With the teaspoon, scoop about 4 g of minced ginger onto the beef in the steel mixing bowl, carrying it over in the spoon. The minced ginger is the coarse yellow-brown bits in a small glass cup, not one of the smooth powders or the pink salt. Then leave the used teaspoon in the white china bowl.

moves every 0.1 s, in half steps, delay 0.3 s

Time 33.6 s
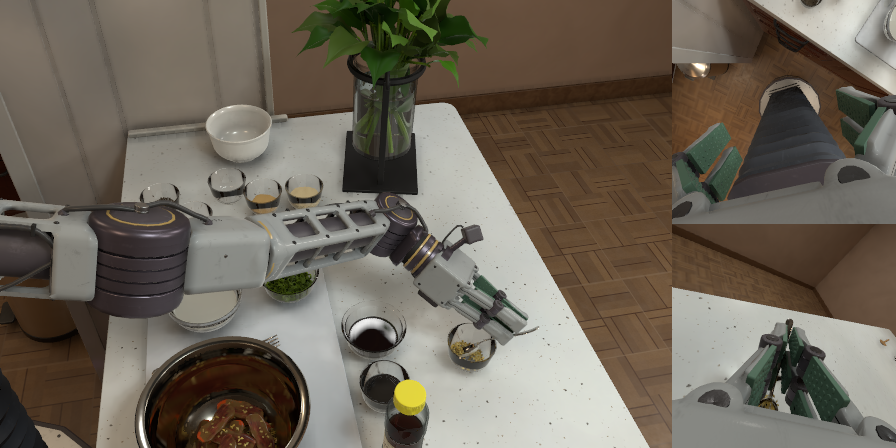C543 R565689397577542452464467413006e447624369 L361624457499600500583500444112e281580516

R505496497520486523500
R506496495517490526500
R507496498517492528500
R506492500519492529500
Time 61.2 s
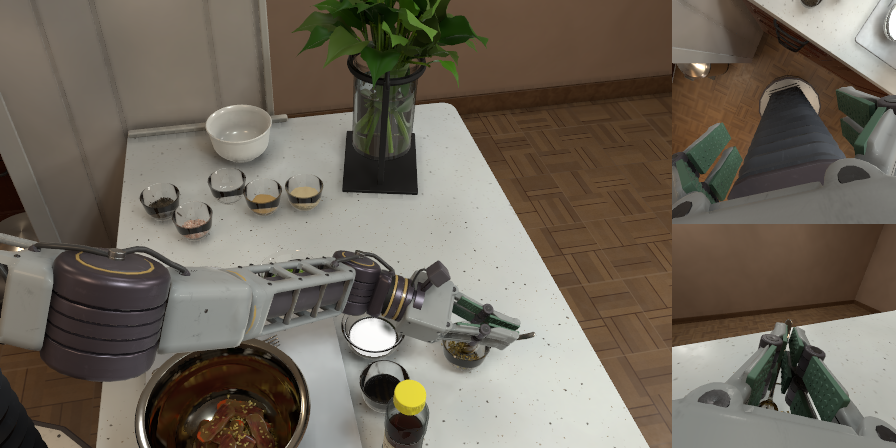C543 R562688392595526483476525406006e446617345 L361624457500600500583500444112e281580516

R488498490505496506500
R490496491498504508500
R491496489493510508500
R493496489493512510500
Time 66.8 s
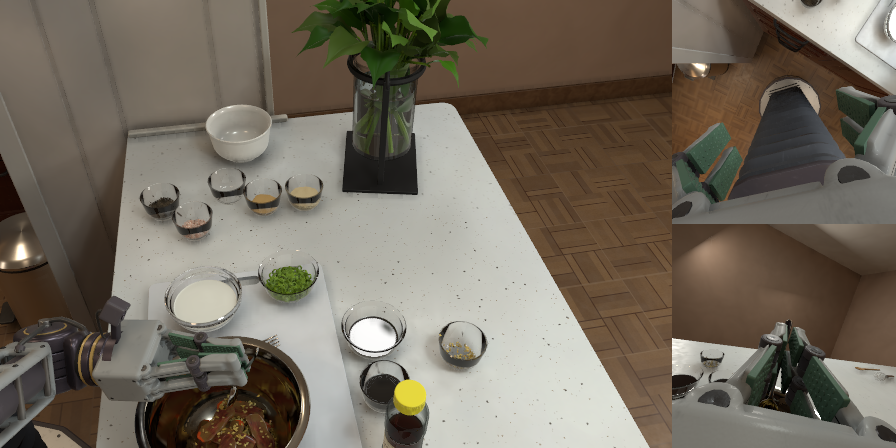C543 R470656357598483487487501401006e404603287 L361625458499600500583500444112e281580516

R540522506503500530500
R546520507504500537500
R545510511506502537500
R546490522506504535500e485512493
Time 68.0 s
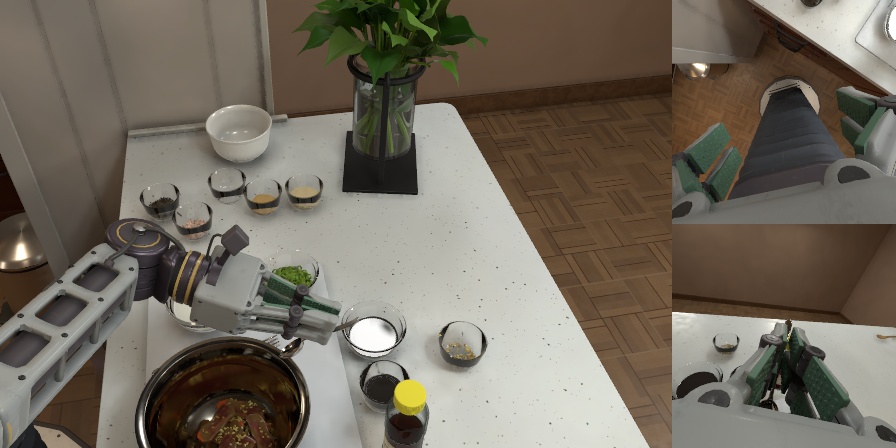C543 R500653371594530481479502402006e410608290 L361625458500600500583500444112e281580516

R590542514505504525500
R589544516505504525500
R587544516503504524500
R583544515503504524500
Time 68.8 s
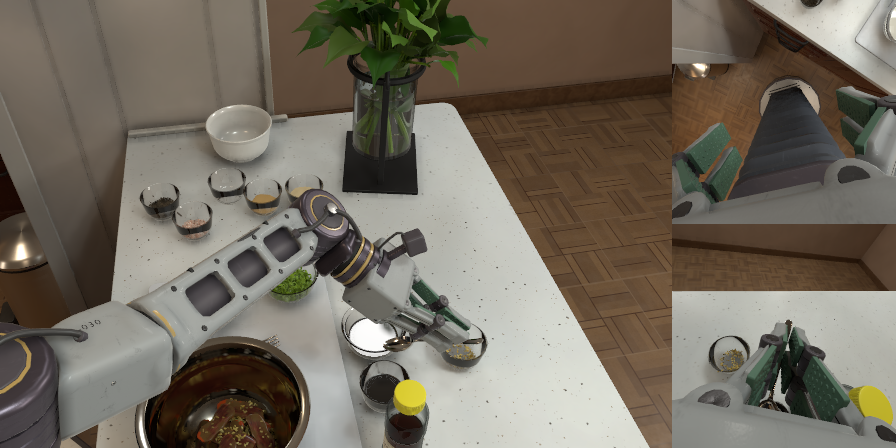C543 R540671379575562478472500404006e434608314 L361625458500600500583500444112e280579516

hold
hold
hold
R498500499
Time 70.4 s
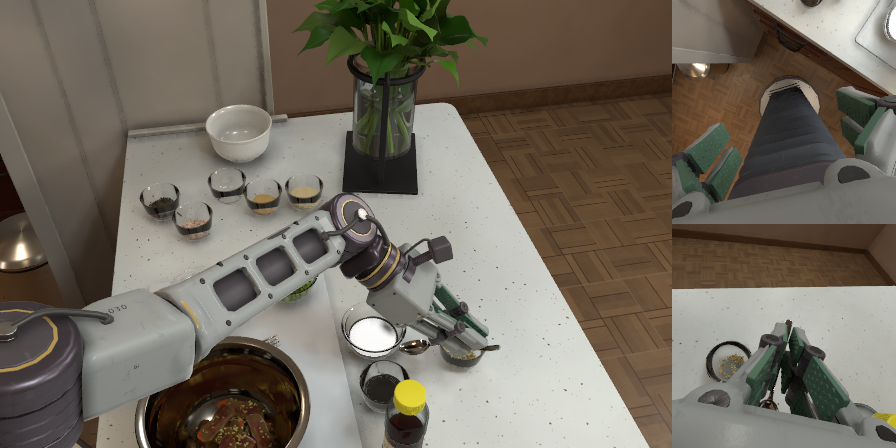C543 R544674379573565479472500404006e437608319 L361625458499600500583500444112e280579516

hold
hold
hold
hold
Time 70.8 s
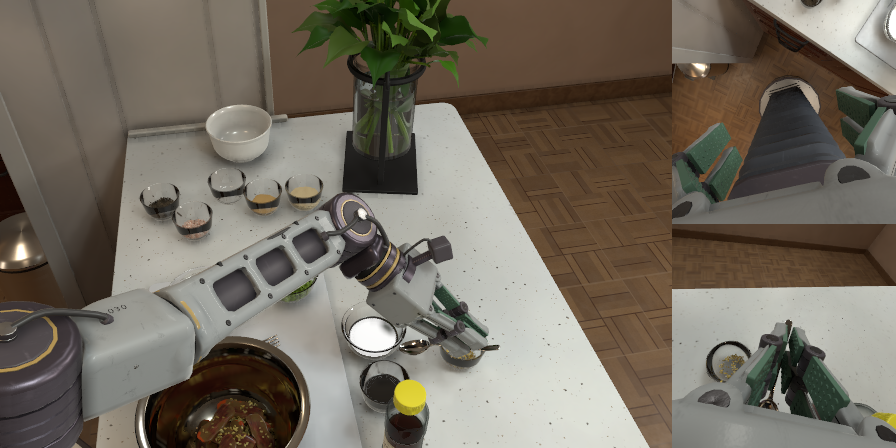C543 R544674379573565479472500404006e437608319 L361625457499600500583500444112e280579516

hold
hold
hold
hold
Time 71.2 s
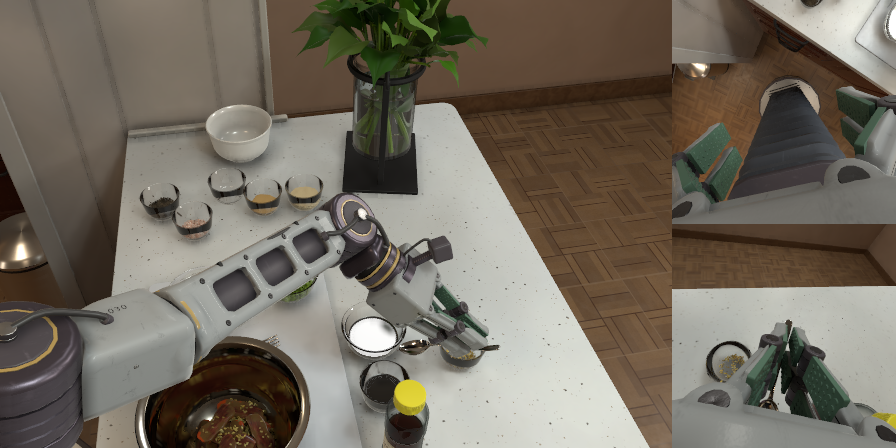C543 R544674379573565479472500404006e437608319 L361625457499600500583500444112e280579516

hold
hold
hold
hold
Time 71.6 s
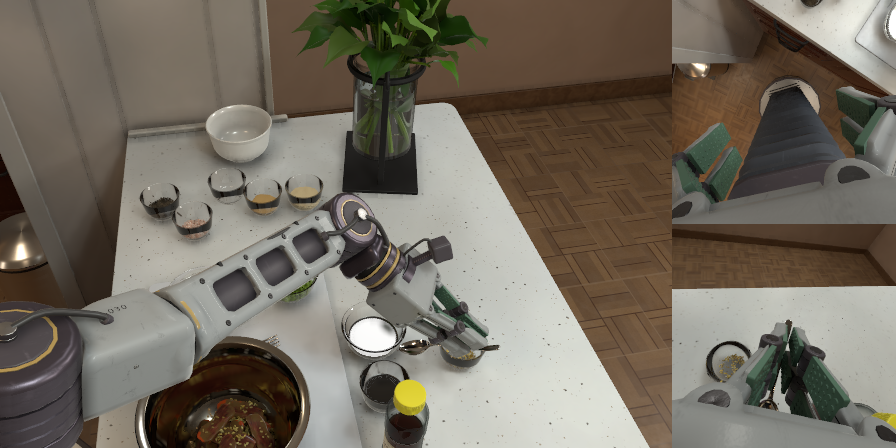C543 R544674379573565479472500404006e437608319 L361625457499600500583500444112e280579516

hold
hold
hold
hold
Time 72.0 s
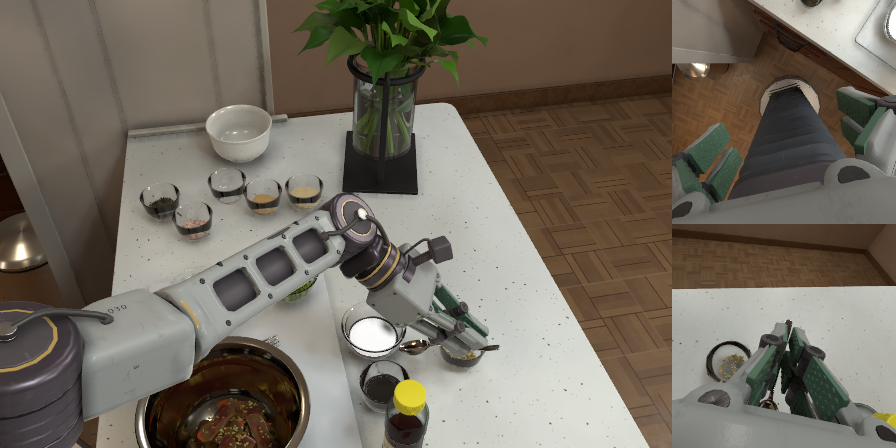C543 R544674379573565479472500404006e437608319 L361625457499600500583500444112e280579516

hold
hold
hold
hold
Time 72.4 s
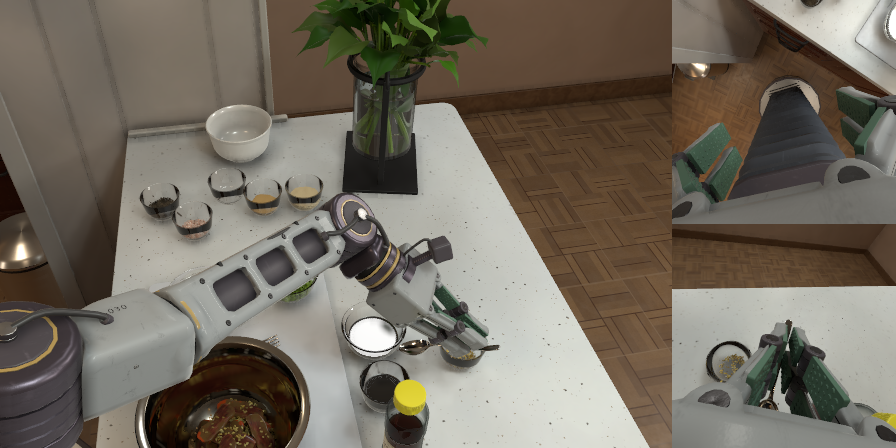C543 R544674379573565479472500404006e437608319 L361625457499600500583500444112e280579516

hold
hold
hold
hold
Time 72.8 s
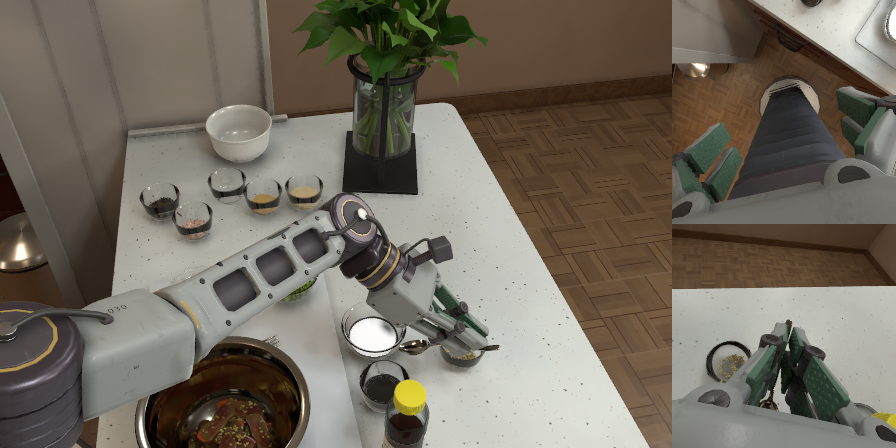C543 R544674379573565479472500404006e437608319 L361625457499600500583500444112e280579516

hold
hold
hold
hold
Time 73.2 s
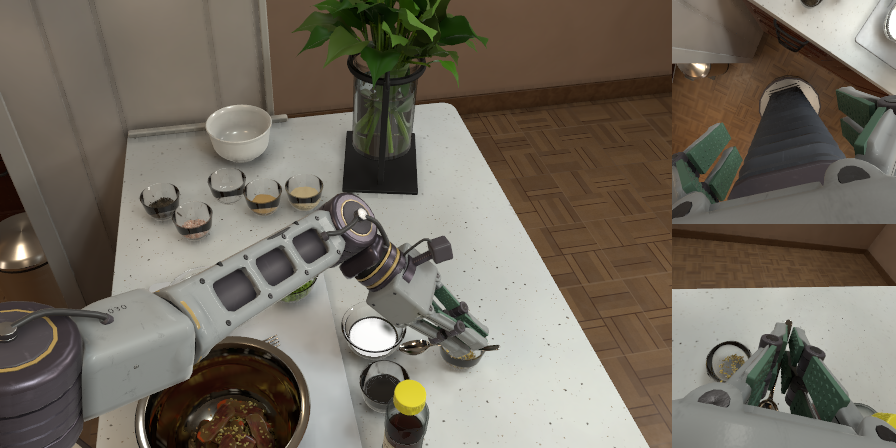C543 R544674379573565479472500404006e437608319 L361625457499600500583500444112e280579516

hold
hold
hold
hold
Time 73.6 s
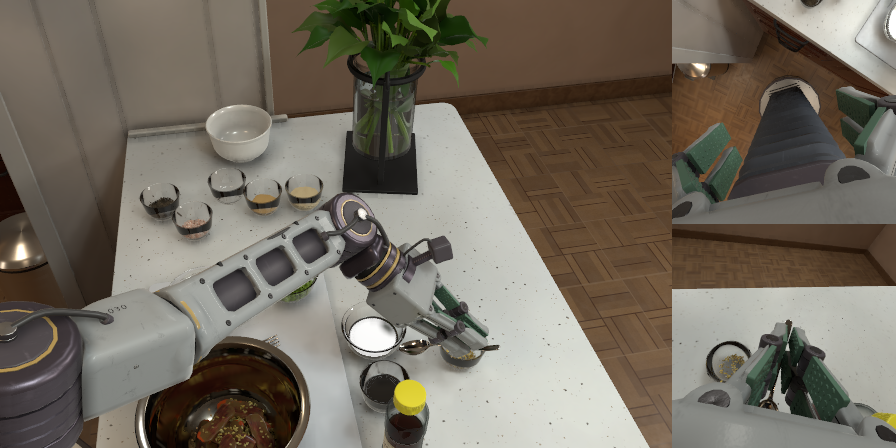C543 R544674379573565479472500404006e437608319 L361625457499600500583500444112e280579516

hold
hold
hold
hold
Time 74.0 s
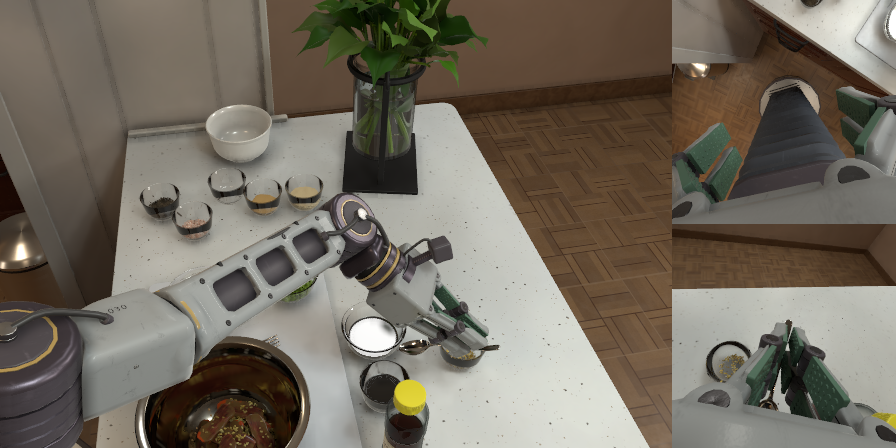C543 R544674379573565479472500404006e437608319 L361625457499600500583500444112e280579516

hold
hold
hold
hold
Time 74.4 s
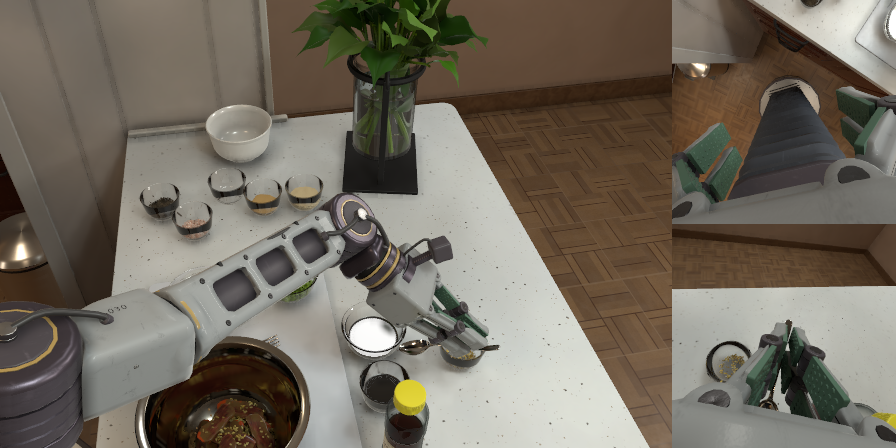C543 R544674379573565479472500404006e437608319 L361625457499600500583500444112e280579516

hold
hold
hold
hold
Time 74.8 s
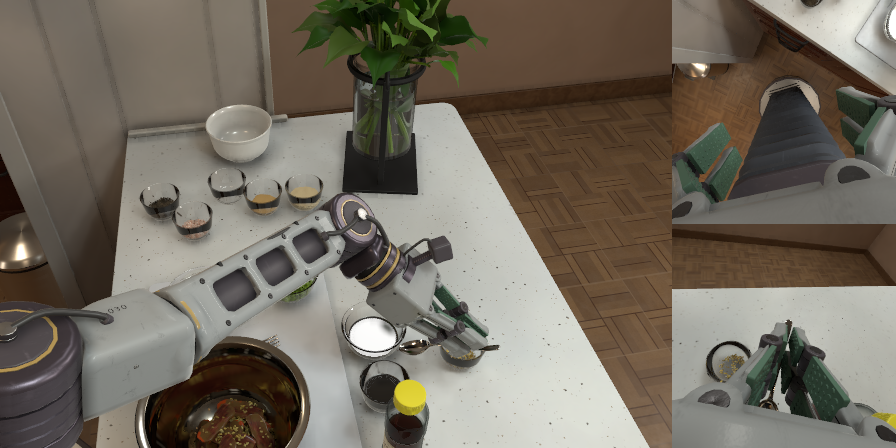C543 R544674379573565479472500404006e437608319 L361625457499600500583500444112e280579516

hold
hold
hold
hold
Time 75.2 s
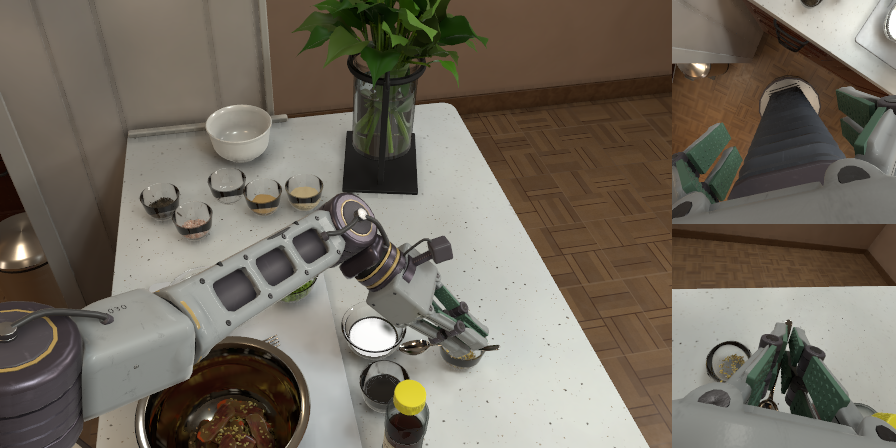C543 R544674379573565479472500404006e437608319 L361625457499600500583500444112e280579516

hold
hold
hold
hold
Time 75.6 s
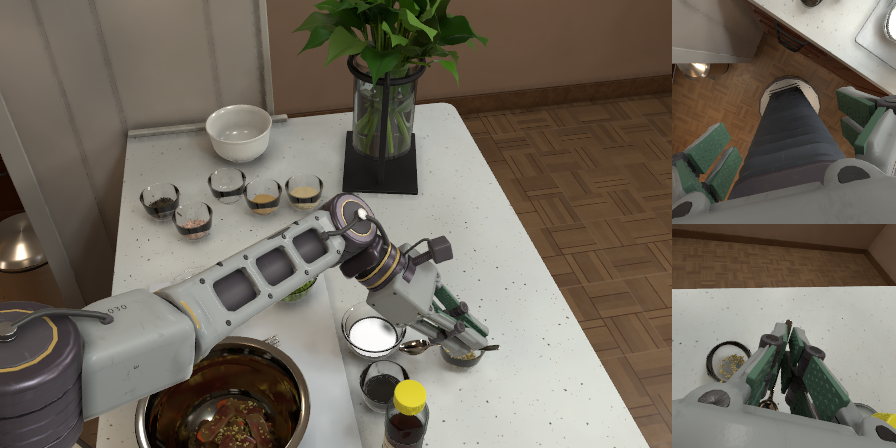C543 R544674379573565479472500404006e437608319 L361625457499600500583500444112e280579516

hold
hold
hold
hold
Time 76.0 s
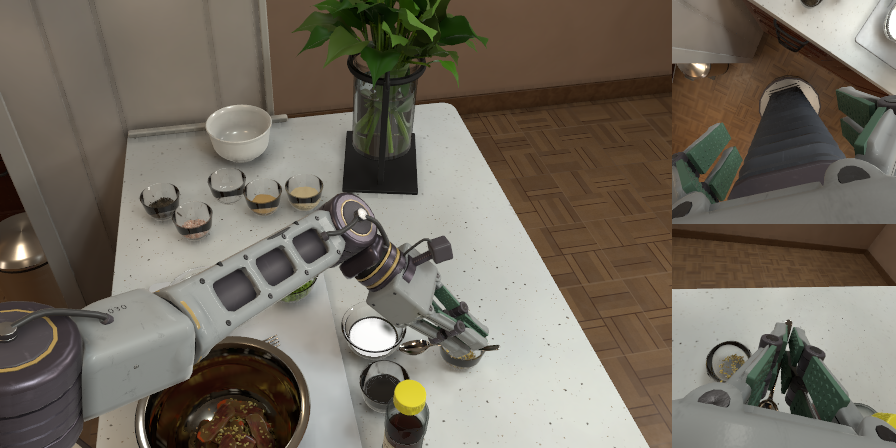C543 R544674379573565479472500404006e437608319 L361625457499600500583500444112e280579516

hold
hold
hold
hold
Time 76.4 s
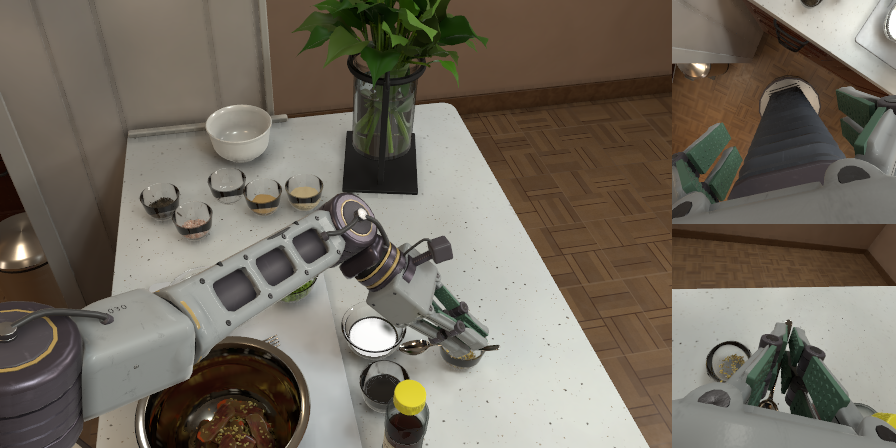C543 R544674379573565479472500404006e437608319 L361625457499600500583500444112e280579516

hold
hold
hold
hold
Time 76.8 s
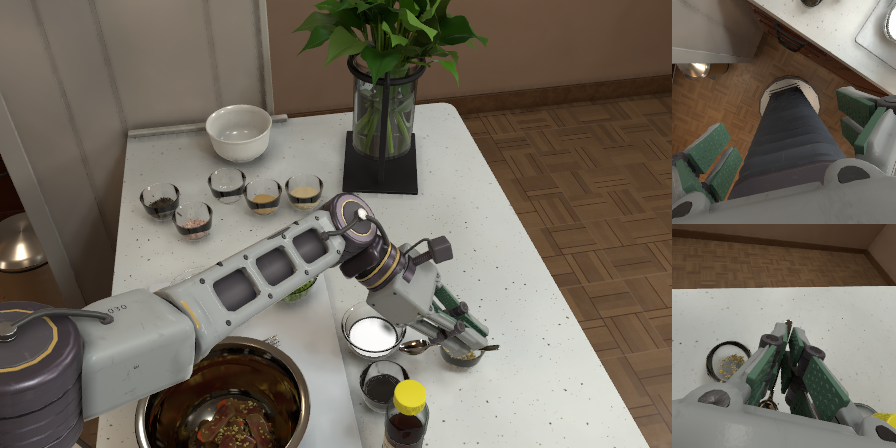C543 R544674379573565479472500404006e437608319 L361625457499600500583500444112e280579516

hold
hold
hold
hold
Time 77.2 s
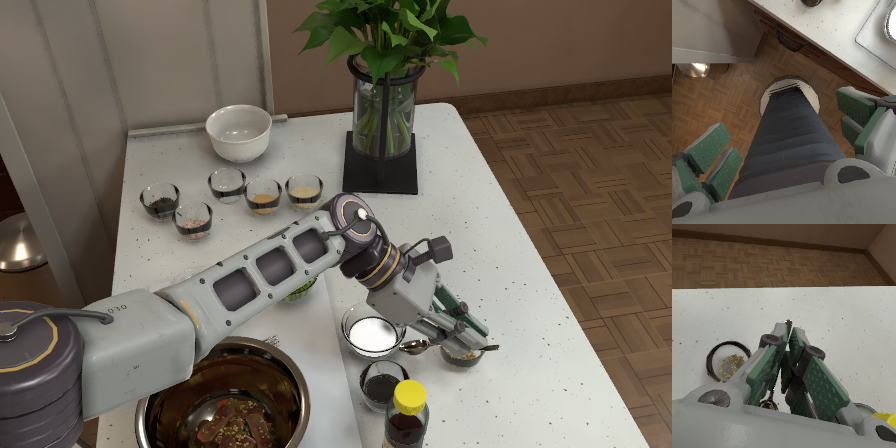C543 R544674379573565479472500404006e437608319 L361625457499600500583500444112e280579516

hold
hold
hold
hold
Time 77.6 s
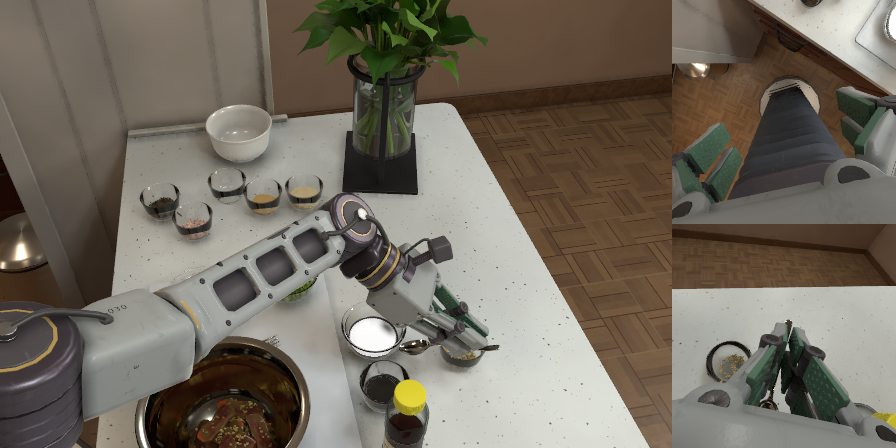C543 R544674379573565479472500404006e437608319 L361625457499600500583500444112e280579516

hold
hold
hold
hold
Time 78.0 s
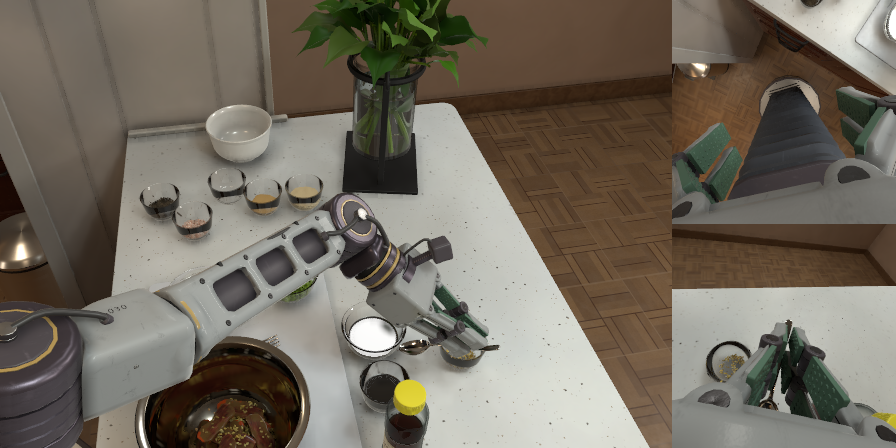C543 R544674379573565479472500404006e437608319 L361625457499600500583500444112e280579516

hold
hold
hold
hold
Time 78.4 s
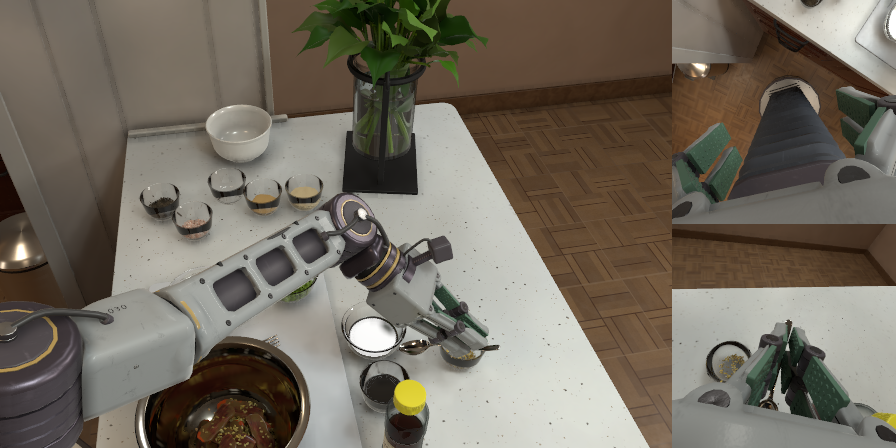C543 R544674379573565479472500404006e437608319 L361625457499600500583500444112e280579516

hold
hold
hold
hold
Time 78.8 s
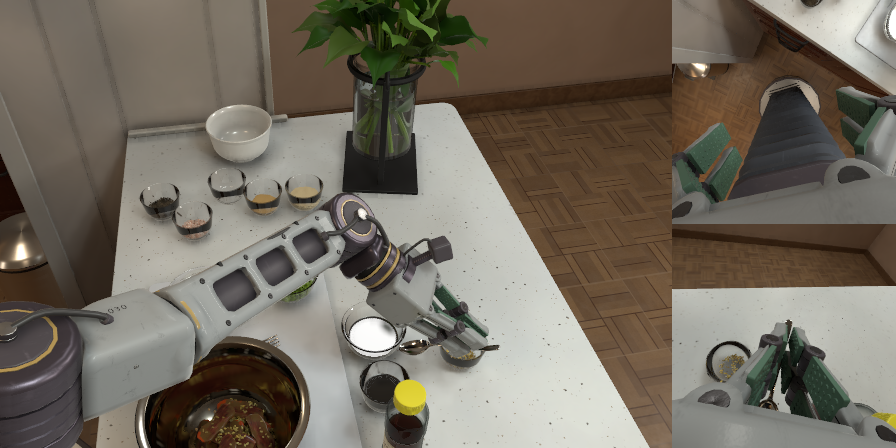C543 R544674379573565479472500404006e437608319 L361625457499600500583500444112e280579516

hold
hold
hold
hold
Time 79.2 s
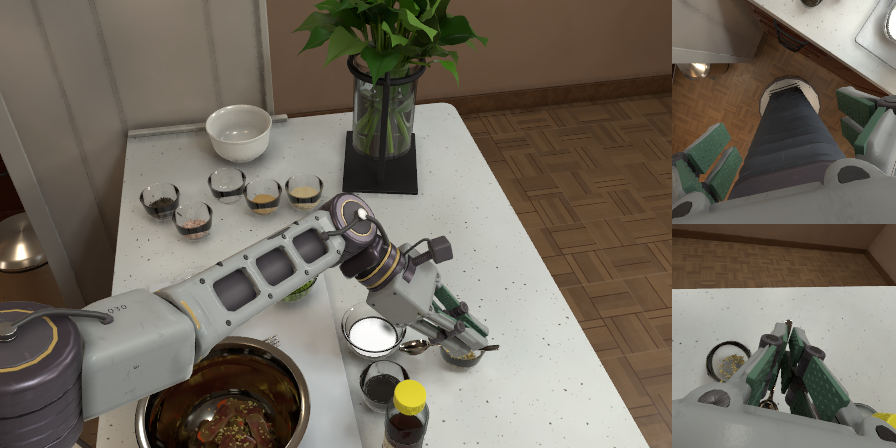C543 R544674379573565479472500404006e437608319 L361625457499600500583500444112e280579516

hold
hold
hold
hold
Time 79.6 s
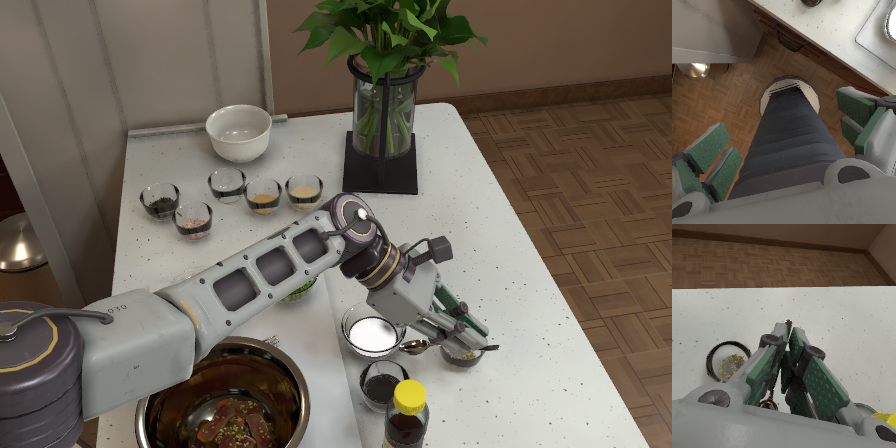C543 R544674379573565479472500404006e437608319 L361625457499600500583500444112e280579516

hold
hold
hold
hold
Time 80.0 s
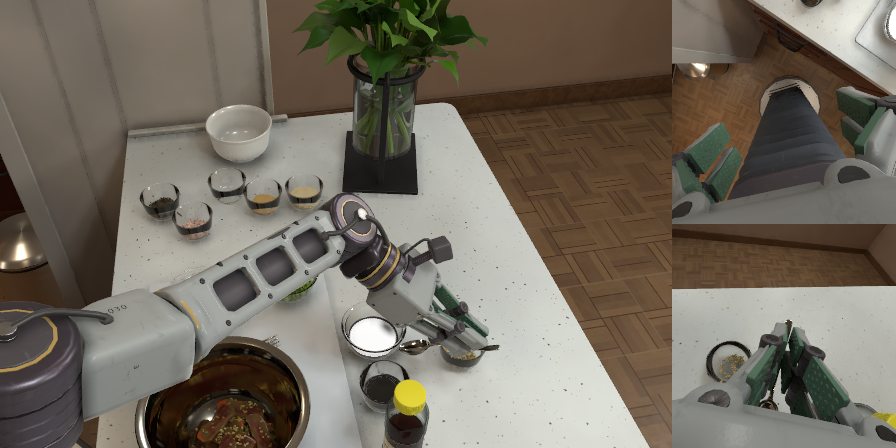C543 R544674379573565479472500404006e437608319 L361625457499600500583500444112e280579516

hold
hold
hold
hold
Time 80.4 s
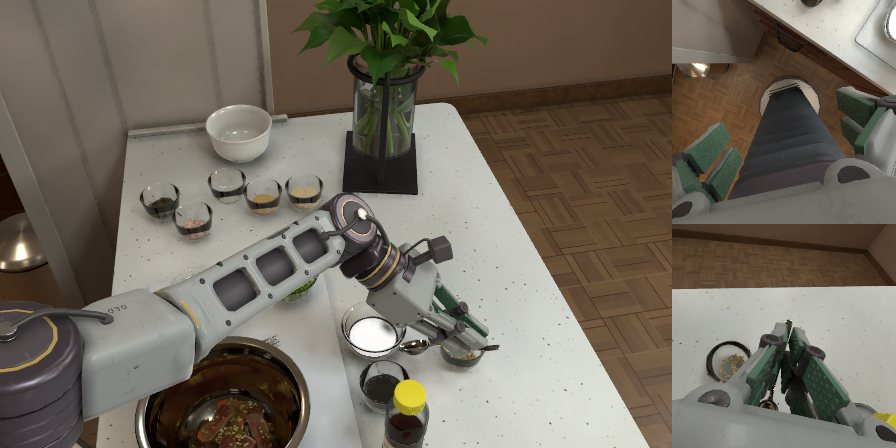C543 R544674379573565479472500404006e437608319 L361625457499600500583500444112e280579516

hold
hold
hold
hold
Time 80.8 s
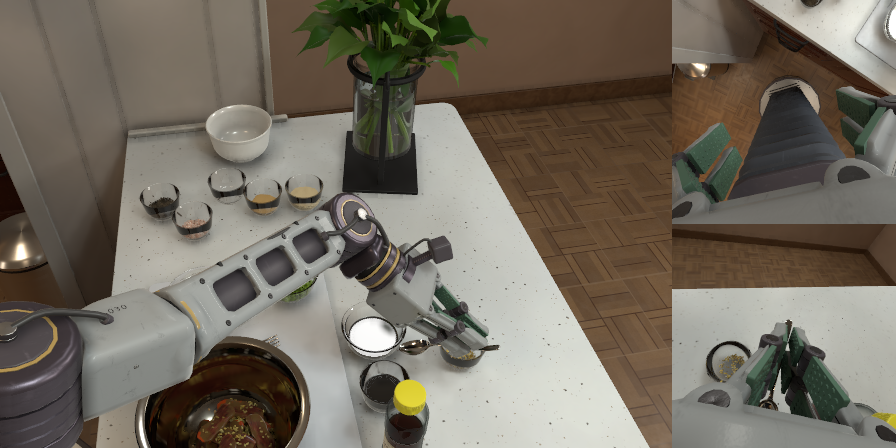C543 R544674379573565479472500404006e437608319 L361625457499600500583500444112e280579516

hold
hold
hold
hold
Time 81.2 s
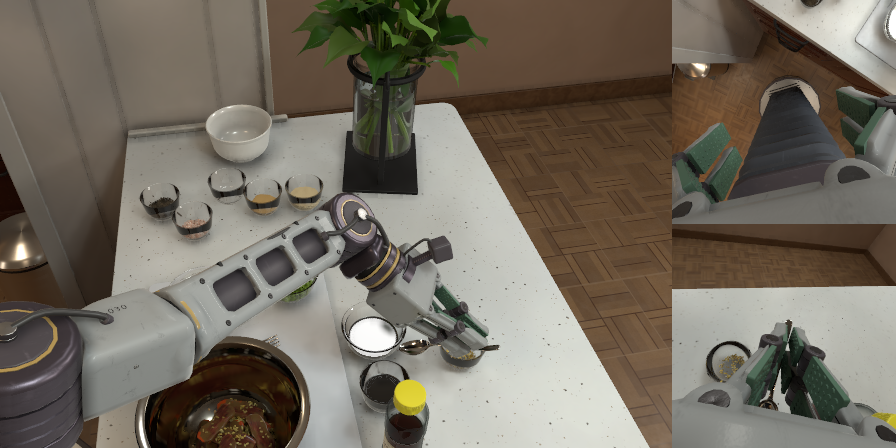C543 R544674379573565479472500404006e437608319 L361625457499600500583500444112e280579516

hold
hold
hold
hold
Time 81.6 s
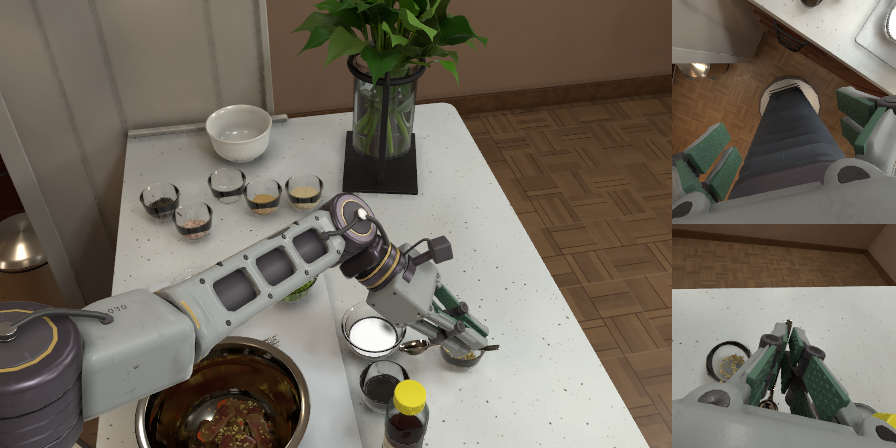C543 R544674379573565479472500404006e437608319 L361625457499600500583500444112e280579516

hold
hold
hold
hold
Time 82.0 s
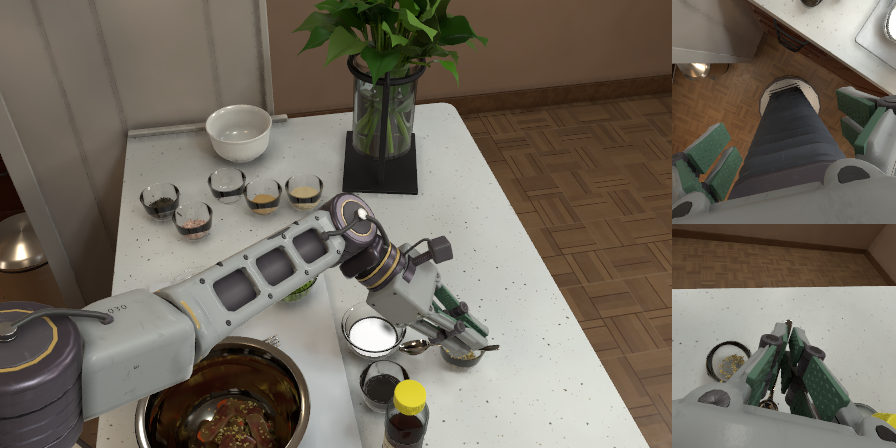C543 R544674379573565479472500404006e437608319 L361625457499600500583500444112e280579516

hold
hold
hold
hold
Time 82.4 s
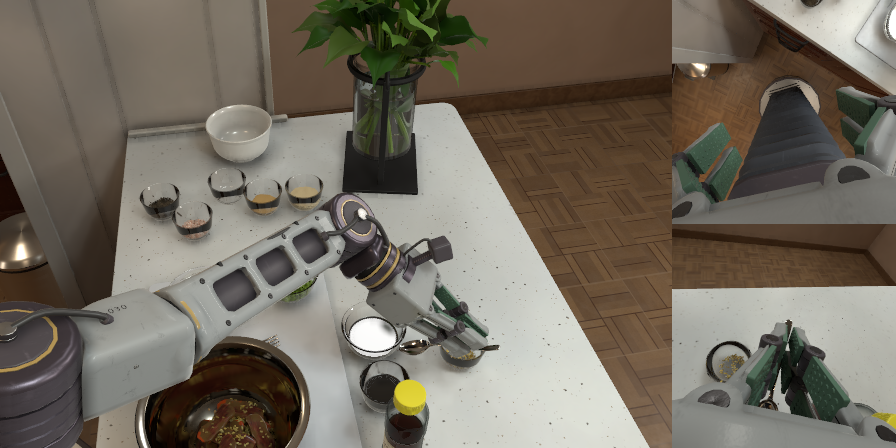C543 R544674379573565479472500404006e437608319 L361625457499600500583500444112e280579516

hold
hold
hold
hold
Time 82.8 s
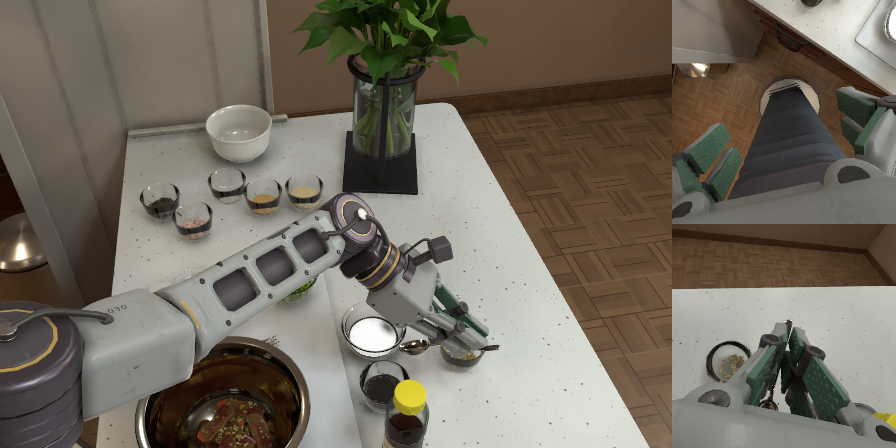C543 R544674379573565479472500404006e437608319 L361625457499600500583500444112e280579516

hold
hold
hold
hold
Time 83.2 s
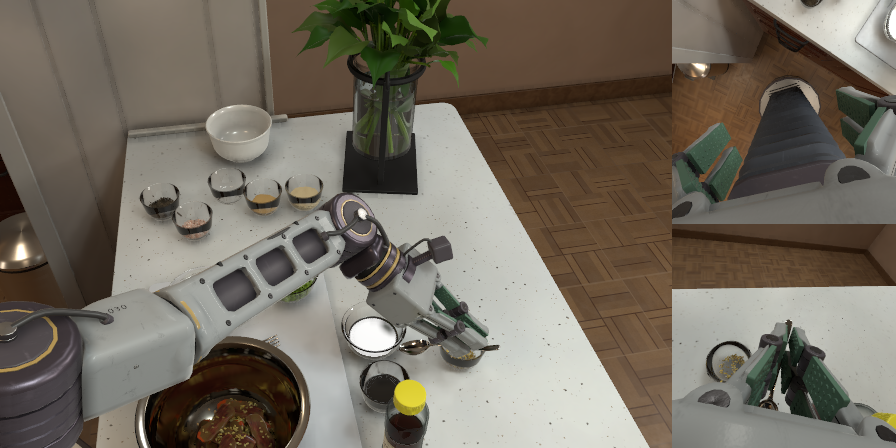C543 R544674379573565479472500404006e437608319 L361625457499600500583500444112e280579516

hold
hold
hold
hold
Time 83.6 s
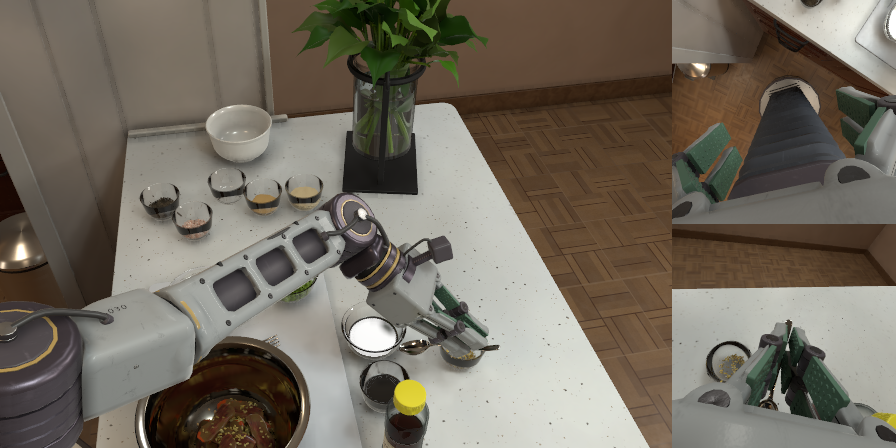C543 R544674379573565479472500404006e437608319 L361625457499600500583500444112e280579516

hold
hold
hold
hold
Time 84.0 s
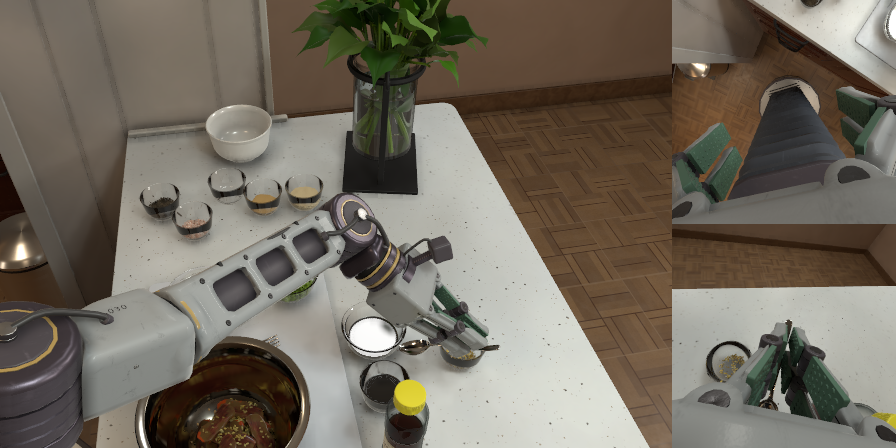C543 R544674379573565479472500404006e437608319 L361625457499600500583500444112e280579516

hold
hold
hold
hold
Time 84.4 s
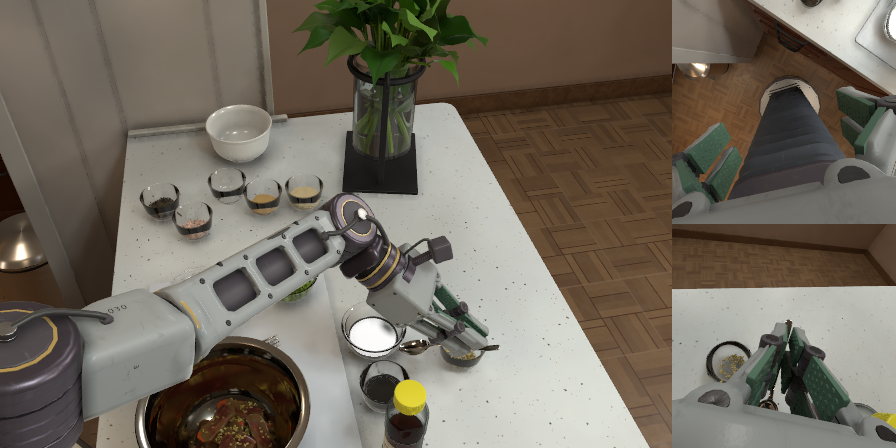C543 R544674379573565479472500404006e437608319 L361625457499600500583500444112e280579516

hold
hold
hold
hold
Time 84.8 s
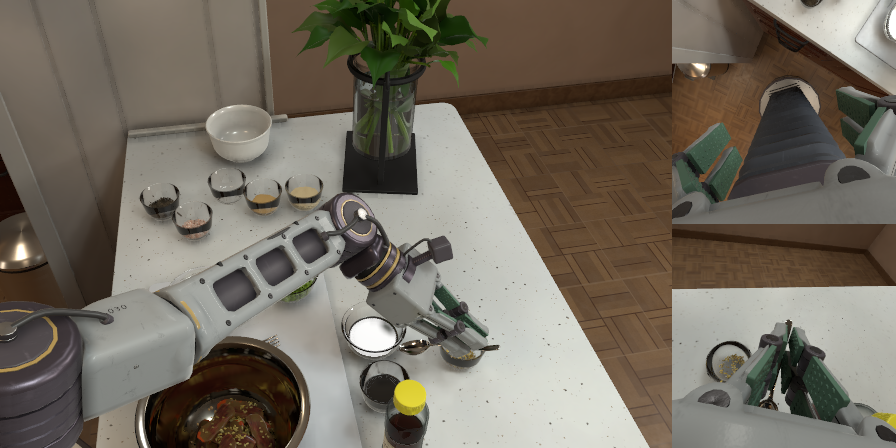C543 R544674379573565479472500404006e437608319 L361625457499600500583500444112e280579516

hold
hold
hold
hold
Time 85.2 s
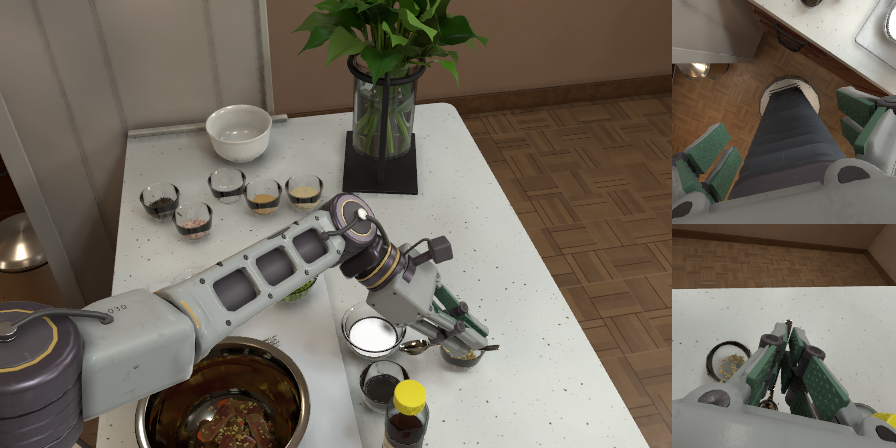C543 R544674379573565479472500404006e437608319 L361625457499600500583500444112e280579516

hold
hold
hold
hold
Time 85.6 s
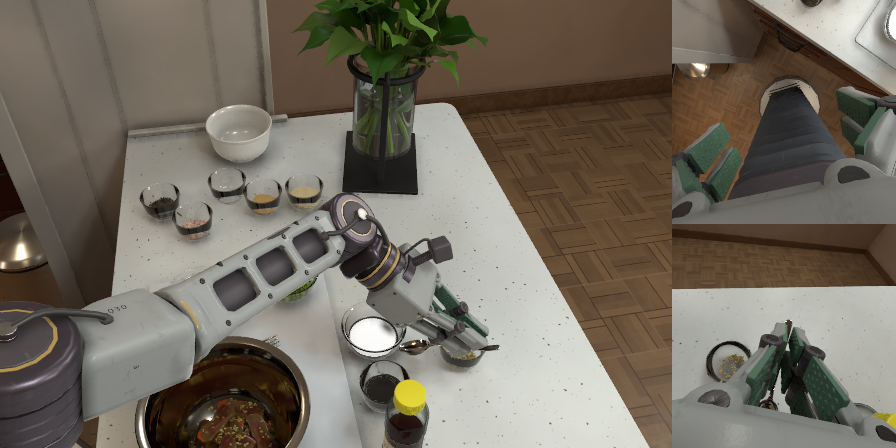C543 R544674379573565479472500404006e437608319 L361625457499600500583500444112e280579516

hold
hold
hold
hold
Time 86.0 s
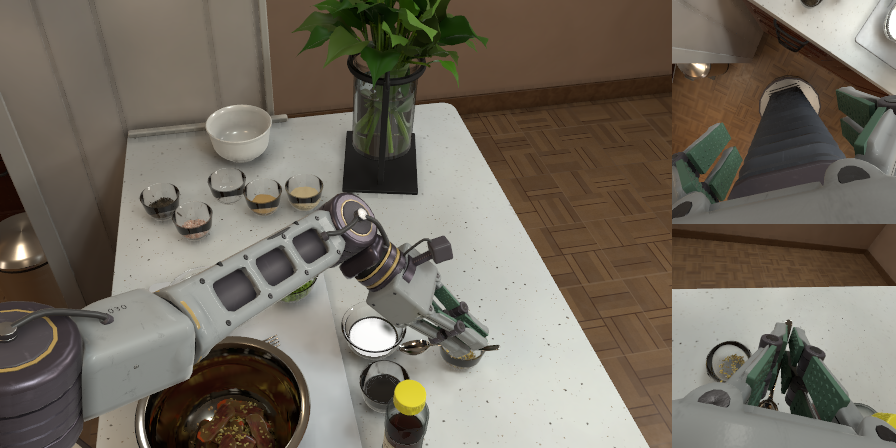C543 R544674379573565479472500404006e437608319 L361625457499600500583500444112e280579516

hold
hold
hold
hold
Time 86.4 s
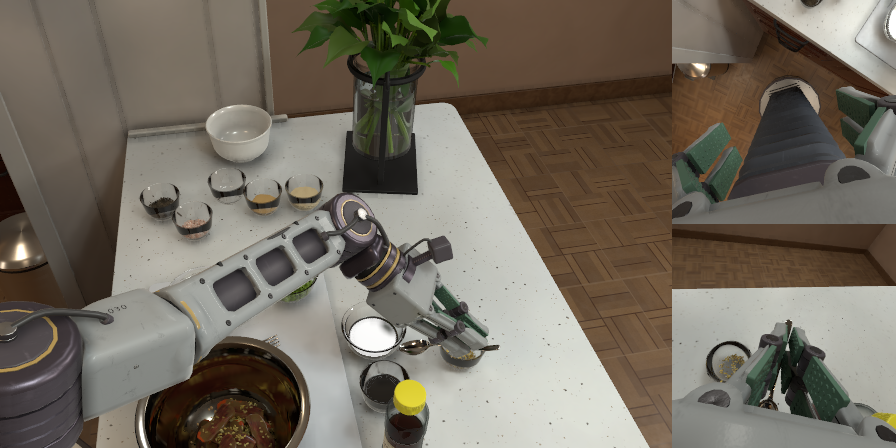C543 R544674379573565479472500404006e437608319 L361625457499600500583500444112e280579516

hold
hold
R470492537500494500500
R447490574500488500500
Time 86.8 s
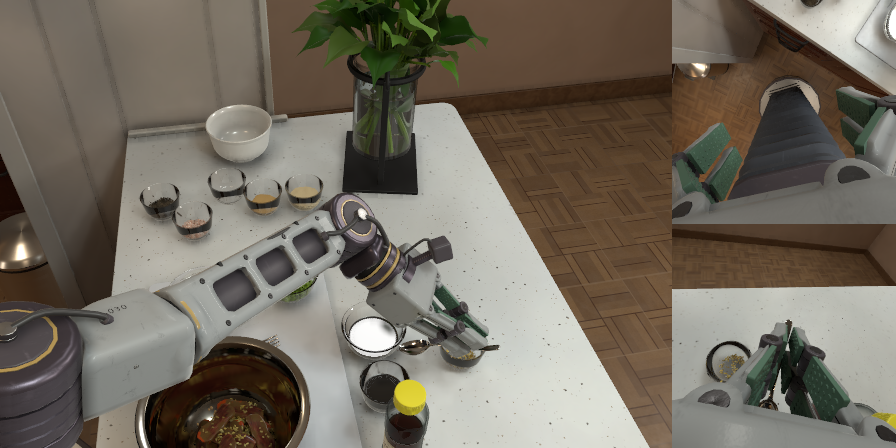C543 R544674379573565479472500404006e437608319 L361625457499600500583500444112e280579516

R435488591500486500500
R437490592500484500500
R438490590500484500500
R439490586500484500500
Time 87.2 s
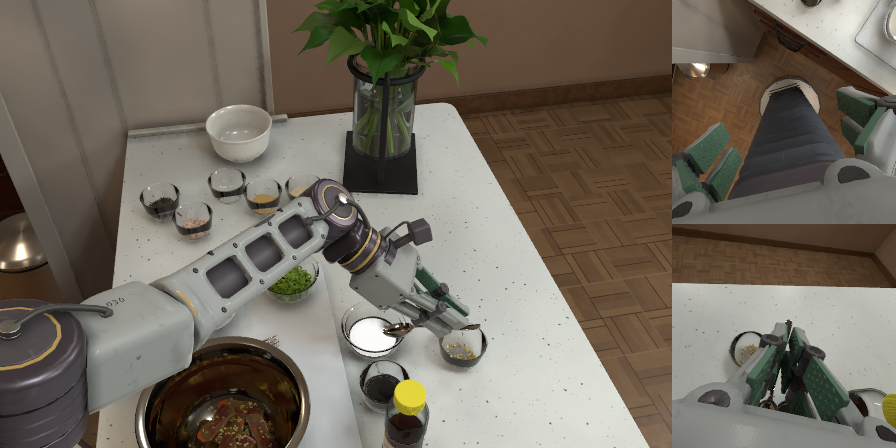C543 R538673389574565483478500403006e437608320 L361624457499600500583501444112e280579516

R439490586502484501500
R437492585500486500500
R436490589500486500500e522494546
R436490587499486502500e521490548
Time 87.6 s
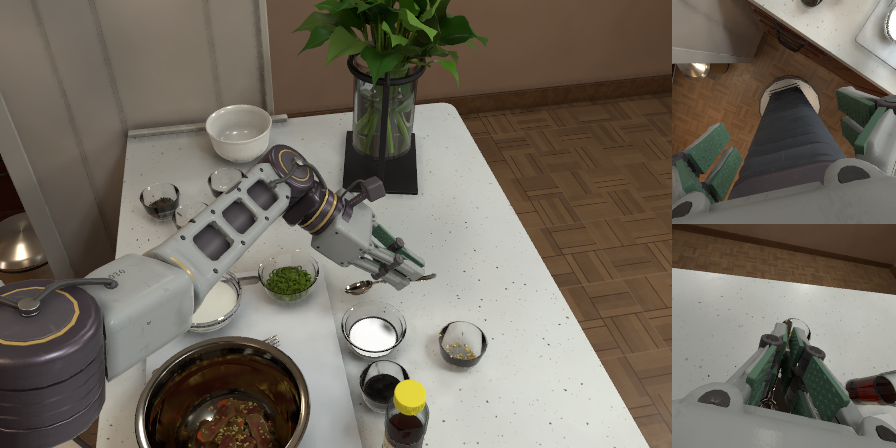C543 R525672409576565492490500401006e440607325 L361625458499600500583500444112e280579516

R437488585500484500500
R435492585500484500500
R437492585500486500500
R437490585502486501500
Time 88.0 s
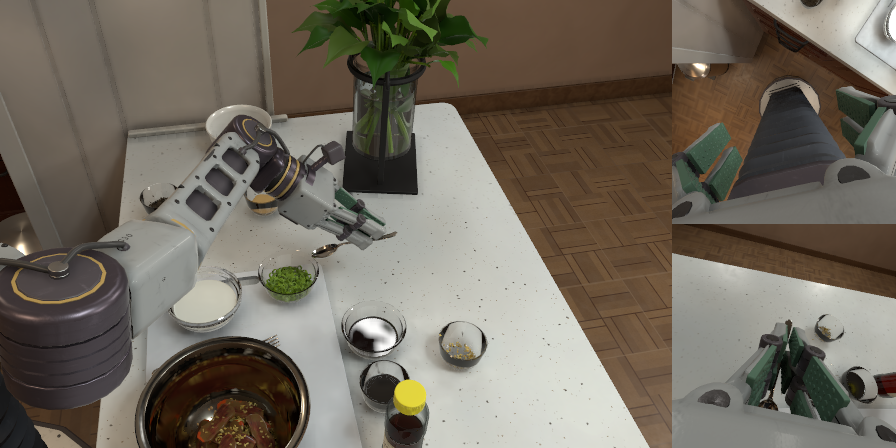C543 R512670429576565500500500400006e443606333 L361625458499600500583500444112e280579516

R437490585502484501500e515494563
R435490585500484500500e511492568
R435488585500484500500e508494571
R435490585499486502500e506496571
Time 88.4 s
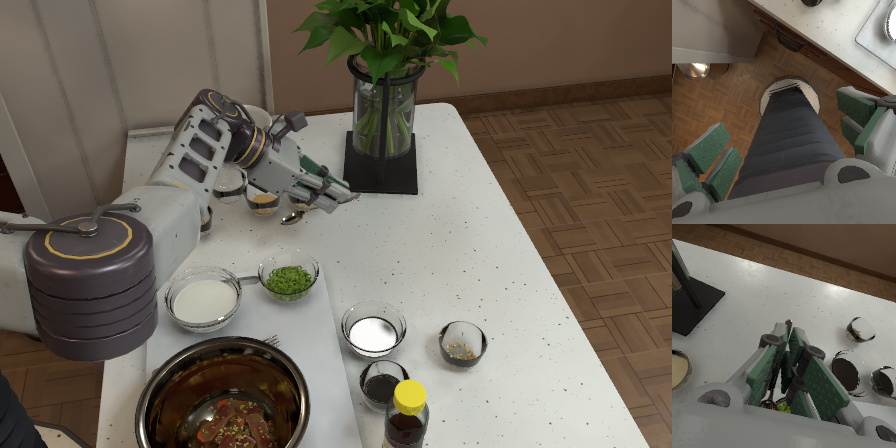C543 R499669448575565509512500401006e447606344 L361625458499600500583500444112e281579516

R437492584500486500500e502498576
R435492585500484500500e500500575
R433490584502484501500e496498570
R432488586502484501500
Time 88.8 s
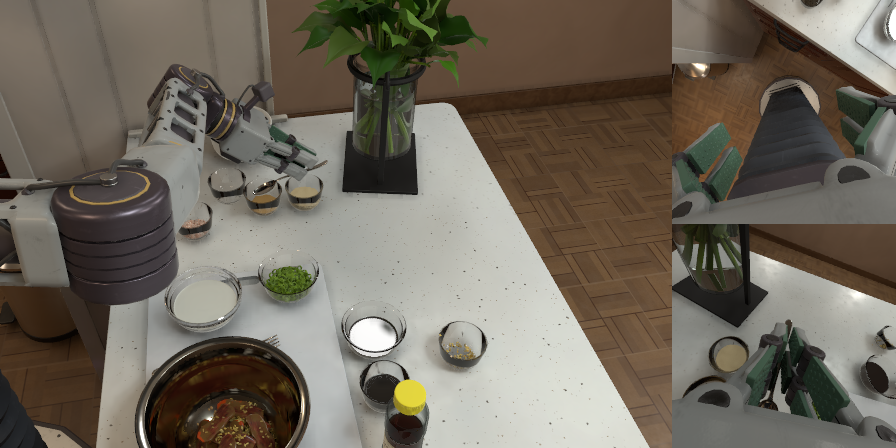C543 R486668467574566517523500403006e449605358 L361625458499600500583500444112e281579516

R434492582500484500500
R433488584500484500500
R433490584500486500500
R437490579502486501500e480500573
